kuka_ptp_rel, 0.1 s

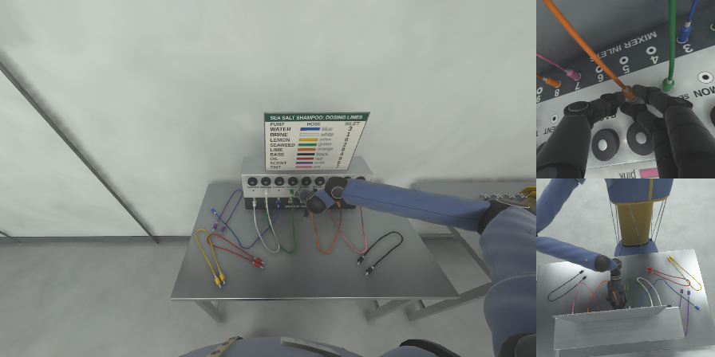R joints 58 50 -82 122 -49 -71 64, 765 -219 1042, 75 -9 -65, 31 92 24, 0, tips 0 -11 176, 15 19 178, -15 1 174. Torso joints 927. Base. Camera 140 -9 1748, 73 -1 -68, -1 -100 0

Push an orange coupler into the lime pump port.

PTP_REL {A1 0.13, A2 -0.06, A3 -0.13, A4 -0.31, A5 0.46, A6 0.19, A7 -0.42}
